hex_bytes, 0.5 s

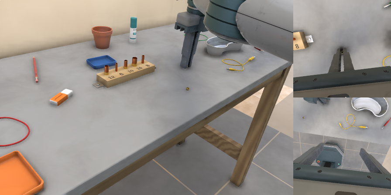R 383 124 720, 0 100 0, 73 0 68, 128. L 156 331 767, -4 100 3, 73 0 68, 9. Camera 1194, 4 52 85, 100 -8 0

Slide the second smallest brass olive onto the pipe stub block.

8008008008008008000008DF68D52C800800800FFF
